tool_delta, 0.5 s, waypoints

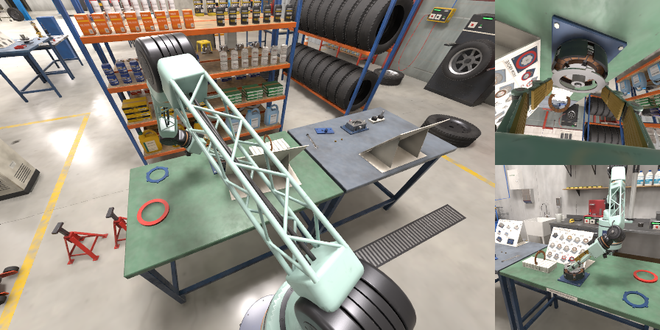R -162 743 878, 64 65 42, -55 0 83, 127. Base. Camera 1712, 0 71 71, 100 0 0

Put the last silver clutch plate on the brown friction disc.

R511500511501500501494 B500500500
